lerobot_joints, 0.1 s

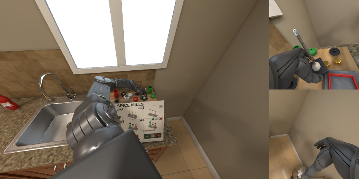R joints -9 133 43 118 112 -68 54, 429 -199 1472, 0 0 -100, 100 0 0, 81, tips 13 -10 103, 18 89 104, 3 90 105, -11 90 102, -24 88 86. L joints 30 71 -57 61 131 -30 -34, 485 525 989, 3 -33 -94, -99 -11 0, 30, tips 13 -10 105, 12 -69 105, 5 -38 53, -8 -35 47, -18 -35 43. Torso joints 941. Base. Head 58 42. Camera 97 73 1618, 39 63 -67, 85 -53 0
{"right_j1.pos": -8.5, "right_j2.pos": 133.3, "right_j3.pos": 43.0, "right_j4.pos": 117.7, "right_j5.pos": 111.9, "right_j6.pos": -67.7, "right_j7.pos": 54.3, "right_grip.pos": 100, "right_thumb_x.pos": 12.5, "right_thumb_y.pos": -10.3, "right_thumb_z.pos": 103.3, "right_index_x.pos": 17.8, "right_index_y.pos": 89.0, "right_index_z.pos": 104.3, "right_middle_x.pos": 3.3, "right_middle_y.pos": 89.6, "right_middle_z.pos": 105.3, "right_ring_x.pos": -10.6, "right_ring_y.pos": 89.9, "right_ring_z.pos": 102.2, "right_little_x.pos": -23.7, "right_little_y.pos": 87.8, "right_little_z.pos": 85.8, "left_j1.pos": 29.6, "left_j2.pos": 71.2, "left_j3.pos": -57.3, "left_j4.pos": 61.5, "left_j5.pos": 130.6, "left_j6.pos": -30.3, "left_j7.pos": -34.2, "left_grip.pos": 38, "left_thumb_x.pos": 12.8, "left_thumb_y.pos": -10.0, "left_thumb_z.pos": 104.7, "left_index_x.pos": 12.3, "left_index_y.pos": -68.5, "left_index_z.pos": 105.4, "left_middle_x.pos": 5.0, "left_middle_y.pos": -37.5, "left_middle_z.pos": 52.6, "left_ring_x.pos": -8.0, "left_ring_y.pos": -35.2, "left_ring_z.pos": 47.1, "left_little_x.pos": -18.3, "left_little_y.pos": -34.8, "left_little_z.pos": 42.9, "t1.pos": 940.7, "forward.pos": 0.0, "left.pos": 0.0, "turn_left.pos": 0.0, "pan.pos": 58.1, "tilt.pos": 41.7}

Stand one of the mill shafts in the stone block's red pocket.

{"right_j1.pos": -8.5, "right_j2.pos": 133.3, "right_j3.pos": 43.0, "right_j4.pos": 117.7, "right_j5.pos": 111.8, "right_j6.pos": -67.7, "right_j7.pos": 54.3, "right_grip.pos": 100, "right_thumb_x.pos": 12.5, "right_thumb_y.pos": -10.3, "right_thumb_z.pos": 103.3, "right_index_x.pos": 17.8, "right_index_y.pos": 89.0, "right_index_z.pos": 104.3, "right_middle_x.pos": 3.3, "right_middle_y.pos": 89.6, "right_middle_z.pos": 105.3, "right_ring_x.pos": -10.6, "right_ring_y.pos": 89.9, "right_ring_z.pos": 102.2, "right_little_x.pos": -23.7, "right_little_y.pos": 87.8, "right_little_z.pos": 85.8, "left_j1.pos": 26.1, "left_j2.pos": 72.0, "left_j3.pos": -53.7, "left_j4.pos": 62.0, "left_j5.pos": 135.4, "left_j6.pos": -39.1, "left_j7.pos": -48.0, "left_grip.pos": 19, "left_thumb_x.pos": 14.8, "left_thumb_y.pos": -35.5, "left_thumb_z.pos": 99.7, "left_index_x.pos": 15.0, "left_index_y.pos": -43.6, "left_index_z.pos": 100.5, "left_middle_x.pos": 5.0, "left_middle_y.pos": -37.5, "left_middle_z.pos": 52.5, "left_ring_x.pos": -8.1, "left_ring_y.pos": -35.4, "left_ring_z.pos": 46.9, "left_little_x.pos": -18.0, "left_little_y.pos": -34.8, "left_little_z.pos": 42.9, "t1.pos": 940.7, "forward.pos": 0.0, "left.pos": 0.0, "turn_left.pos": 0.0, "pan.pos": 58.0, "tilt.pos": 41.7}
